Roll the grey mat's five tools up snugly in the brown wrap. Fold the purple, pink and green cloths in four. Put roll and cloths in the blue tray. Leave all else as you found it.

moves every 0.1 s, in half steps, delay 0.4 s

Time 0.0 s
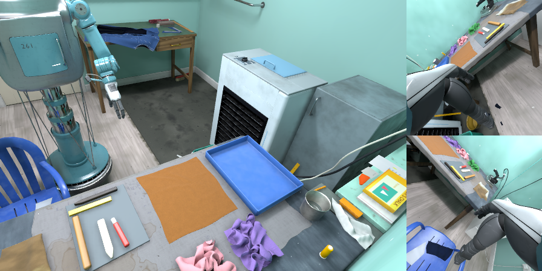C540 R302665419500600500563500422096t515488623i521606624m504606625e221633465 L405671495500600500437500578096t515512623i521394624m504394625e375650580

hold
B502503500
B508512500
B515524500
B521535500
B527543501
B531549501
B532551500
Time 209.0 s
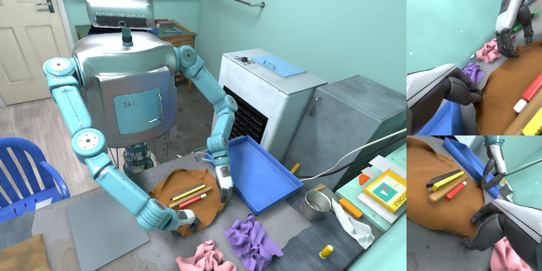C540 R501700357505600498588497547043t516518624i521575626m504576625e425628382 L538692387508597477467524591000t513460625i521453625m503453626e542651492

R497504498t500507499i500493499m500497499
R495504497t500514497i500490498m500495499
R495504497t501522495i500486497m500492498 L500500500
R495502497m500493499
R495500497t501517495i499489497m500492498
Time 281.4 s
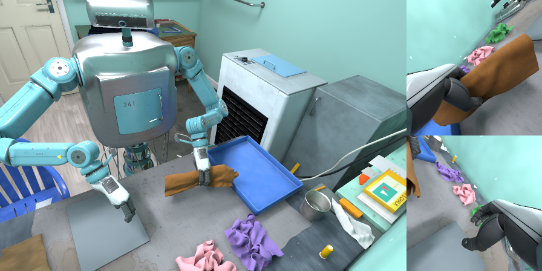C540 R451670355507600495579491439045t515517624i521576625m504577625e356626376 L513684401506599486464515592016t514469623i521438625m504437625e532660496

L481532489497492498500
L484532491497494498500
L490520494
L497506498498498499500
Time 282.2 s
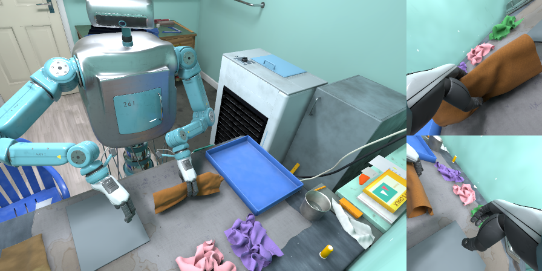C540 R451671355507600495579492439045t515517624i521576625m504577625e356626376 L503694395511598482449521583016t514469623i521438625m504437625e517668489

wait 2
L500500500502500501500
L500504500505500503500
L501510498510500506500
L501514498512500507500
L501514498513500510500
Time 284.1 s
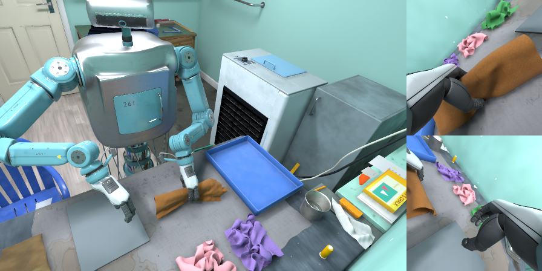C540 R451671355507600495579492439045t515517624i521576625m504577625e355626376 L503699395502600497447503585025t515473624i521433625m504433625e516667484

hold
Lt500504500i500498500m500498500
Lt500505500i500498500m500497500
Lt500506500
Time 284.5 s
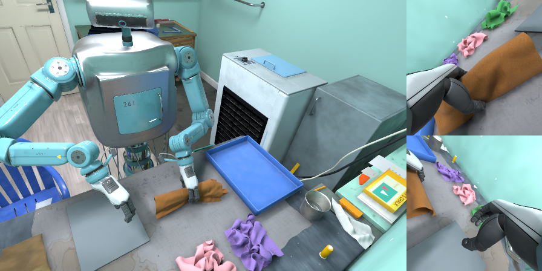C540 R451671355507600495579492439045t515517624i521576625m504577625e355626376 L503700395502600497447504585036t515479624i521427625m504427625e516667485

hold
Lt500505500i500497500m500498500
Lt500505500m500498500
Lm500498500
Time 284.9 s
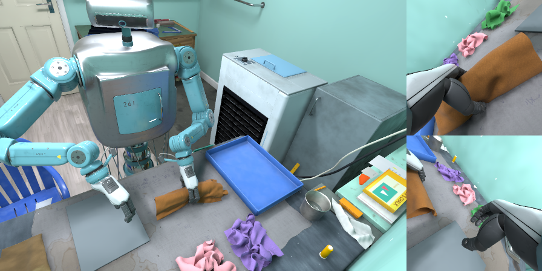C540 R451671355507600495579492439045t515517624i521576625m504577625e355626376 L503700395502600497447503585044t515482624i521423625m504424625e516667485

hold
hold
hold
R503500502501500503500t500495500i500506500m500506500 Lt501507500i500494500m500494500
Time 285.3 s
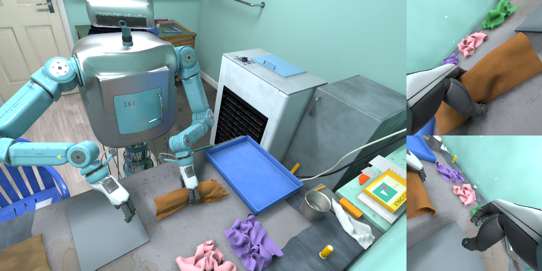C540 R451671355507600495579492439045t515517624i521576625m504577625e355626376 L503700395502600497447503585051t515487624i521421625m504421625e516667485

R507500504503502504500t500489500i500512500m500511500 L501500498t501514500i500488500m500488500
R509500505504502505500t500484500i500516500m500515500 Lt501520499i500484500m500484500
R508500507504502505500t500482500i500517500m500517500 L501498498t501523496i499486501m500483500
R508498507504502505500t500482499i500514500m500517500 L501496498502500501500t500513498i500486499m500485500
R508500507504502505500t500487499i500510500m500513500 L502496497t499504499
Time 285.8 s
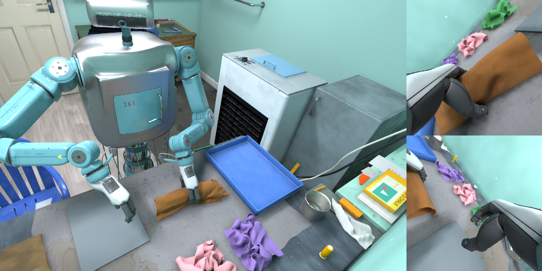C540 R452671356506600495579493438050t515514624i521579625m504580625e356626375 L503700395502600497447503585061t515492624i522416625m504417625e516667485

R509500505504502505500i500507499m500508500 Lt499498501
R509500505504504505500 L501496498502500501500t500497502
R514502508505506507500 L502492497503500502500t500497501
R518504513508508509500 L505486496504500505500t500497501
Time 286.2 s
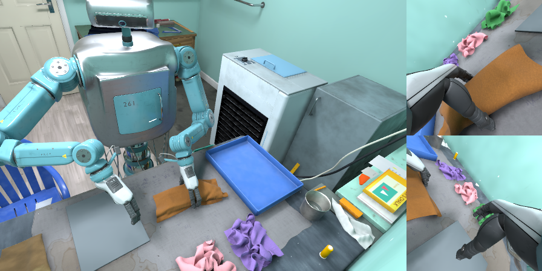C540 R453670357502600498578497437094t515492624i522601625m504601625e359627374 L503699395502600498447502585096t516516622i521396625m504396626e516667484

R524508518511510513500 L509478496506500506500e513488482
R529512521513512514500 L512470495510500506500
R531514522513514514500 L514470496512500507500
R531516522513514514500 L515474497514500508500
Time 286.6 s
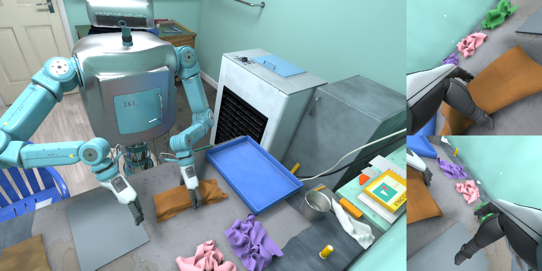C540 R455671358499600501576502435096t515488623i522605625m504606626e364628373 L503698394501600499447501585096t515513623i521394624m504394626e516666483

R535516524515512513500 L519478499516500509500t500501500
R537518528515512513500 L523482499516500512500
R538522531515512513500 L529486502518500513500
R538526531515512513500 L534488505521500512500
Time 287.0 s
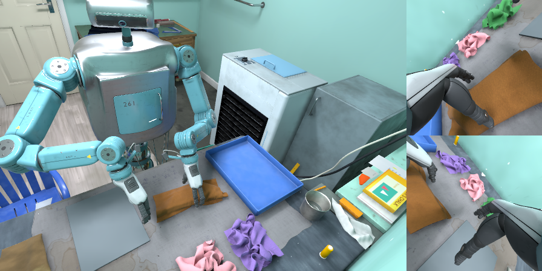C540 R461673363488599512568517429096t515488623i522604625m504606626e375630371 L506692394496600507447492585096t515511623i522394624m504394626e518664478

R540526532517512514500 L540488506523500513500
R538526531516512512500 L542490507522500514500
R538526531515510511500 L544494511522500514500
R535528531515508511500 L545496514523500513500
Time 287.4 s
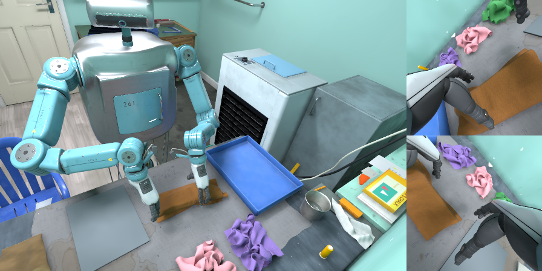C540 R469677370480595525559532426096t515488623i522604625m504606626e389632372 L511689394488597520449477583096t515512623i522394624m504394626e520660473

R531524527512506507500 L542496512521500512500
R523520520510506506500 L532498509516500509500
R512512511 L518500505509500505500
R504504505
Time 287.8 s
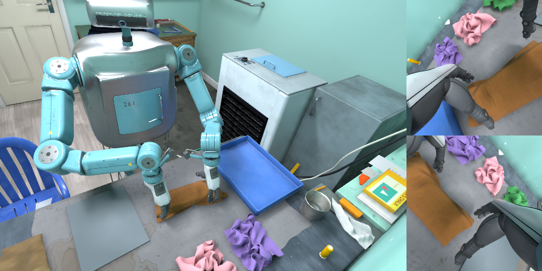C540 R475682376475590536551544426096t515488623i522604625m504606626e402635375 L518687397479592533452461578096t515512623i522394624m504394626e524655468

hold
hold
R499504502493500496500 L498504503493498496500
R496508507488500493500e482504495 L495510509488498493500
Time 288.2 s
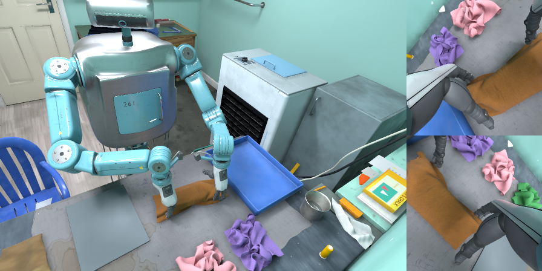C540 R480686381472585544545552428096t515488623i522604625m504606626e409636378 L525686399473586544455448573096t515512623i522394624m504394626e527651465

R492514509486500492500 L493516512486500492500
R493518508489500491500 L492520509489500491500
R496522507492500493500 L493520508491500492500
R497520505493500496500 L496520507493500496500
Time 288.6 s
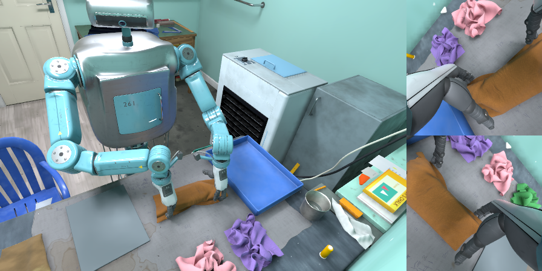C540 R480687381474587541546549426096t515488623i522604625m504606626e409637378 L525687399474587541453451574096t515512623i522394624m504394626e527652466

R497518505495500497500 L497518505495500497500
R498514503497500498500 L499514502
R499512502 L499512502498500499500
R499512502498500499500 L499512502
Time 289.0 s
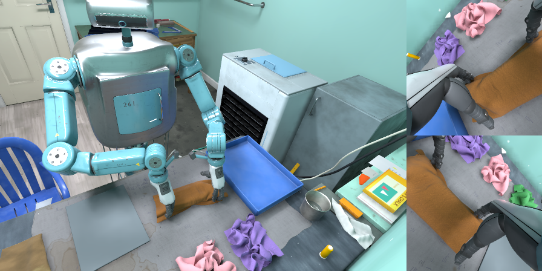C540 R479691382479591535548541422096t515488623i522604625m504606626e405639378 L524691401479592534451460578096t515512623i522394624m504394626e526657473

hold
hold
Ri500502499
Rm501500500
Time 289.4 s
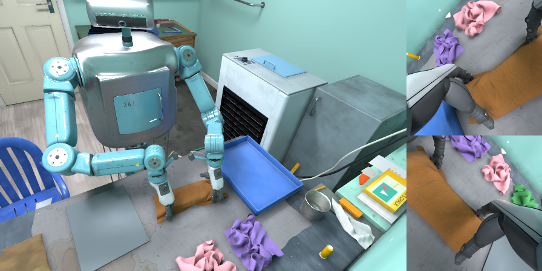C540 R479694383480592532549538422096t515488623i522604625m504606626e403641379 L523694402480593532451462578096t515512623i522394624m504394626e526658476

R502504497 L502504497
R505504491 L505504491
R508502486i499505498 L507504488
R512502484i500504499 L511504485
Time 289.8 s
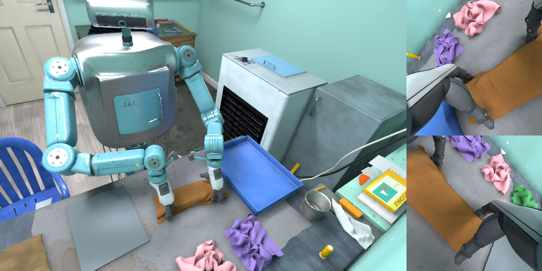C540 R479694383480593531549537421096t515488623i521604625m504607625e403641379 L523694402481593532450463579096t515512623i522394624m504394625e526659476

R512502484i500503499 L512502484m500495499
R512502484m500504499 L513502485
R513502482 L513502485m500493499
R513500482m500505499 L513502485
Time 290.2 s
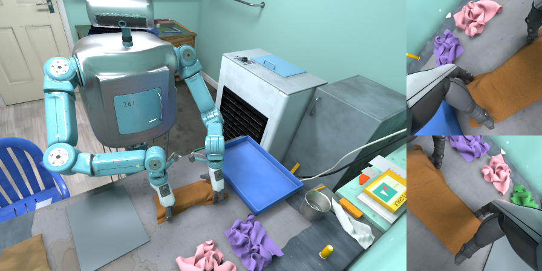C540 R480694381480593531549537421096t515488623i521604625m504604626e404641379 L524695400481593532450463578096t515512623i522394624m504398626e526658475

R513500482m500506499 L513502485m500493499
R513502485 L515502486
R513502485 L515502486m500493499
R513502485 L514504487
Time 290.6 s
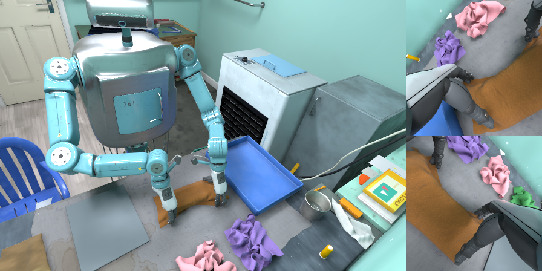C540 R482695378480593531549537421096t515488623i521606624m504604625e406640379 L527695397480593532451463578096t515512623i522394624m504396625e526657472

R510502487m500504500 L510504490m500494499
Rm500501500
hold
Rm500500501 Lm500493499
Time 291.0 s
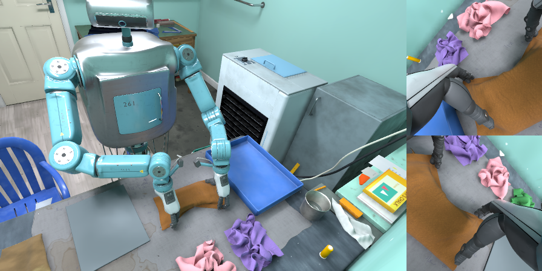C540 R485695374480593532549537421096t515488623i521606624m504608625e409639379 L529695394480593532451463579096t515512623i522394624m504394625e526655470

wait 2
R499490497498500499500m499500500 L502490501498500499500
R497476494495500497500t500506502i500494502m500496500 L500478500495502497500m499493499
R488464484491498492500t500511502i500489502m500490500 L493474501490502494500m499500500
R480464475489494491500t500514501i500487501m500488500 L484478505486502492500m500505501
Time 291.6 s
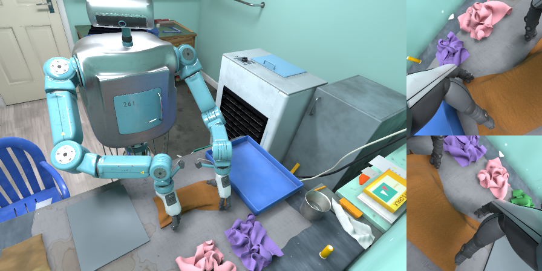C540 R486694373480593531549537421096t515488623i521606624m504608626e410638379 L530694393481593532450463579096t515512623i522394624m504394625e526654469

R471468461487490490500i500490499m500489499e454480476 L471484507486502492500
R466472451486488492500i500492499m500489500 L462488506489504491500
R460476448487486490500i500490500m500488500 L456490505488504493500m500502500
R461480446489484491500t500502498i500488500m500488500 L455494507488504493500m500501500
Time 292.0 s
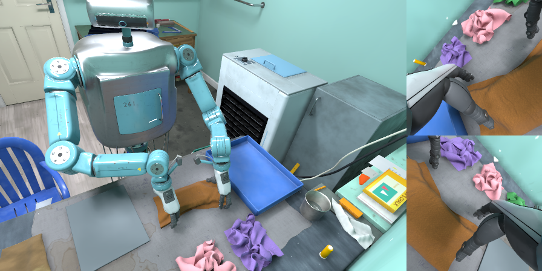C540 R484689371483595526551531420089t514495624i521597626m504601626e407637378 L529691393484595526450469581096t515512623i522394624m504389625e527655470

R463482447489482491500t500508500i500495500m500489500 L455496507486504492500
R467484449490482490500t500512500i500495500m500495500 L459498504486506492500
R467488449490484490500t500502500i500498500m500499500 L461504503488506493500e495512518
R468490450490484490500t501508499i500491499m500497499 L463510504490506494500
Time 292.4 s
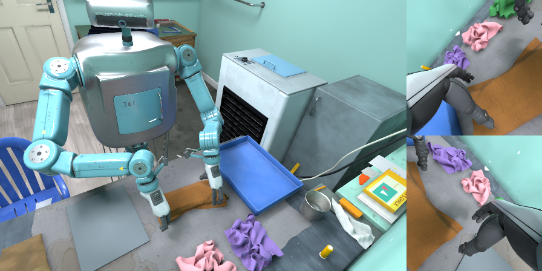C540 R477684360488598516560520423066t515504625i521584626m504586625e396634373 L522688394490598517451480585096t515512623i522394624m504393625e525658475

R470492451490482490500t500502500i500499500m500498500 L463514504490506494500
R473494455490482490500t500504500 L466518504489506496500
R479496468493488492500t500508500i500497500m500497500 L472524500489504496500
R489498482497492496500t500501500i500501500m500501500 L484530500493502496500
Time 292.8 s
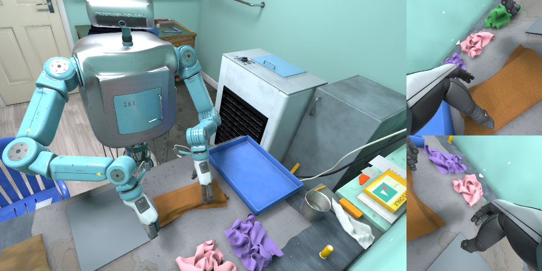C540 R470681349493600507571509430051t515512625i521578625m504579625e384631371 L513688395496600508453491588096t515512623i522394624m504394625e523661479

Rm500501500 L493530501497500498500
L497530501498500499500
L498528499498500499500
L500526500498500499500
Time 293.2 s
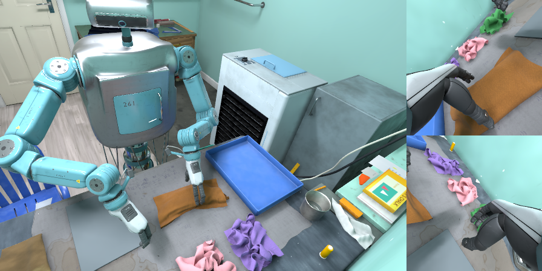C540 R465679341499600500578501438041t515519624i521574625m504575625e375630371 L507693395500600500456500590096t515512623i522394624m504394625e520664483

L500518500
hold
hold
L500500500
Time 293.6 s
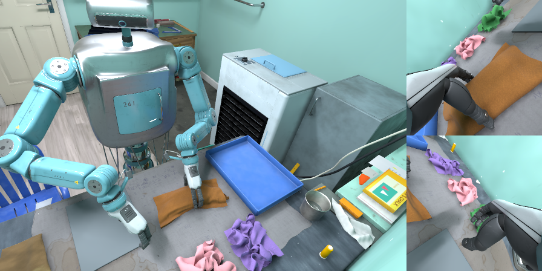C540 R465679340499600500579501439045t515517624i521577625m504577625e375630371 L506698395501600499456501590096t515512623i522394624m504394625e519666485

Lt500499500m500501500
L501500498i500501500
L502498497t500490502i499507502m500505500
L503498495t500483504i499512503m500509500
L504498493t500480504i499513503m500510501
L504500493t500484502i500510501
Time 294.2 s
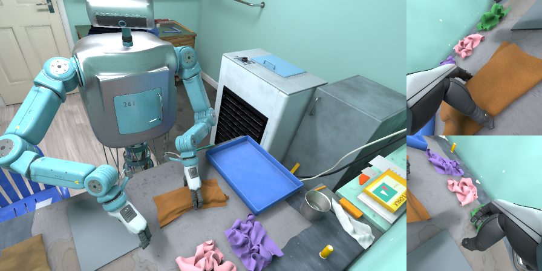C540 R465679340499600500579501439045t515517624i521577625m504577625e375630371 L506700395501600499456502590096t515512623i522394624m504394625e518666486

L503502495m500504500
L501502494498500499500t501486501i500508501
L501500494t501486501i500508501m500503500
L503500495i500509501
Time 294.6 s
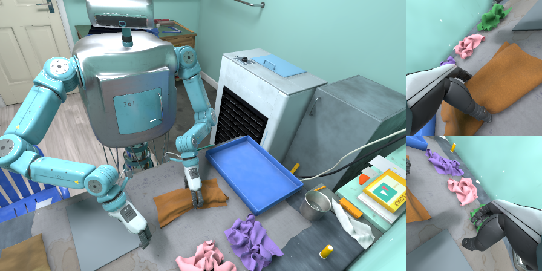C540 R465679340499600500579501439045t515517624i521577625m504577625e375630371 L507700394501600499456502590084t515502626i521403627m504403626e518666485

L504500493t501485501
L504500493m500503500
L503500495
L503500495
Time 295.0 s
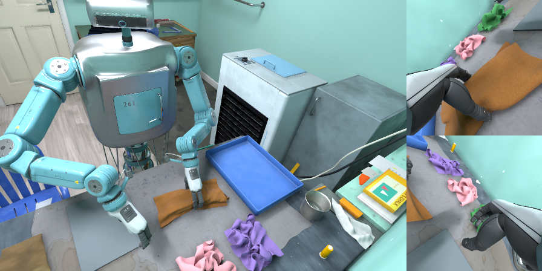C540 R465679340499600500579501439045t515517624i521577625m504577625e375630371 L507700393501600498456502590082t515501625i521404626m504404626e518666485

L503500495m500503500
L503500495498500499500
hold
hold
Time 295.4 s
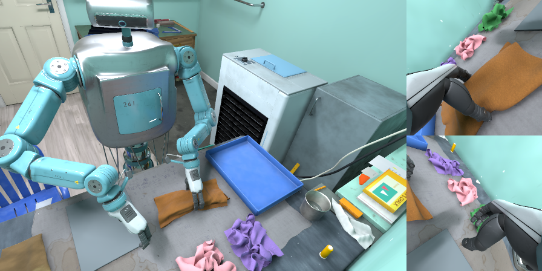C540 R465679340499600500579501439045t515517624i521577625m504577625e375630371 L508700392502600498456503590082t515502625i521405626m504405626e518666484

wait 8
L500500500503500502500t500487501i500507501
L500500500507500504500t500490501i500505501m500502500
L501498498509500505500t500492501i500504501m500501500
L501496498510500506500t500494501i500503501
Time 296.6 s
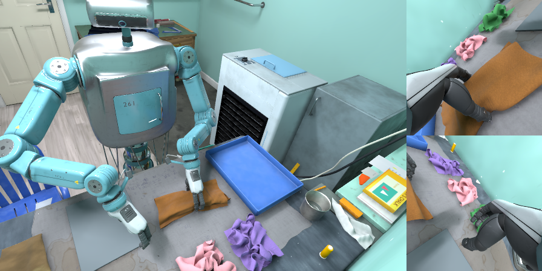C540 R465679340499600500579501439045t515517624i521577625m504577625e375630371 L508700391502600497456503590082t515502625i521405626m504405626e518666483

L502496497512500507500t500495500i500503500m500501500
L502496497515500506500t500496500i500502500
L502496497515500506500m499500500
L501494498513500505500i500502500m500501500
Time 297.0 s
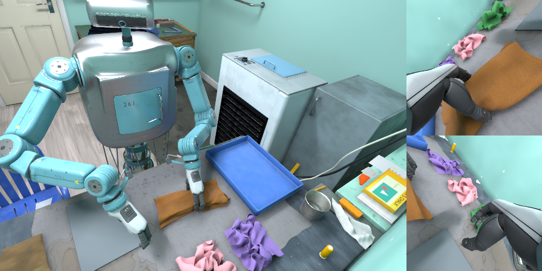C540 R465679340499600500579501439045t515517624i521577625m504577625e375630371 L508699391499600502456498590082t515502625i521404626m504404626e519665482

L501496498512500507500
L500496496512500507500
L502496497514500508500i500502500
L502494497515500506500m500501500
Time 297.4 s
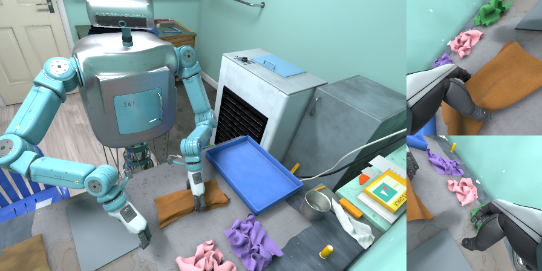C540 R465679340499600500579501439045t515517624i521577625m504577625e375630371 L508698391495599512457487589081t515500625i521404626m504404625e519663477

L500496496513500505500e508482474
L502496497510500506500i500501500m500502500
L503498499507500504500t500499500
L500498500i500501500
